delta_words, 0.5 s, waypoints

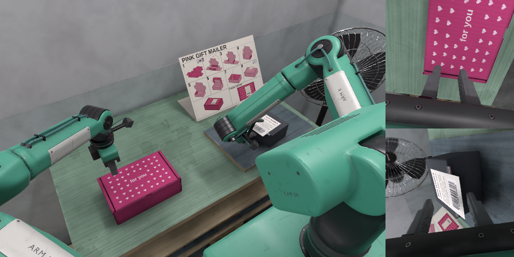R 241 753 807, 66 50 57, -38 87 -32, 55. L -274 703 569, 0 100 1, 52 0 -85, 29. Base. Camera 866, -1 68 73, 100 2 0

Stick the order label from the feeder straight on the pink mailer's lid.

R right 0 tipleft 1 close 55 L right 0 B500500500
